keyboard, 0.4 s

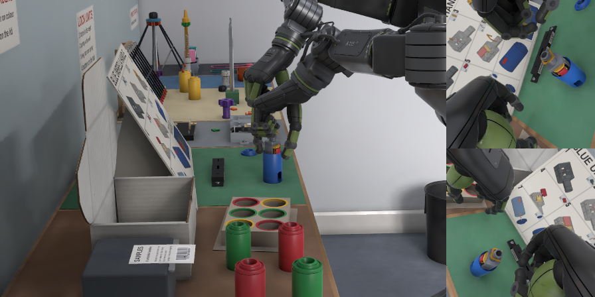R 84 357 1476, 1 100 0, -83 1 -56, 0, tips 17 38 106, 19 56 107, 6 43 74, -10 40 66, -21 39 59. L 82 388 1333, -16 97 -17, 81 3 -59, 26, tips 15 -18 124, 16 -75 126, 6 -43 74, -10 -41 66, -21 -39 59. Base. Camera 486, -1 28 96, 100 2 0

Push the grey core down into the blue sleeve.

R> d2 f12 s31 e1 L> a2 f10 s9 k4 e16 j3 x1
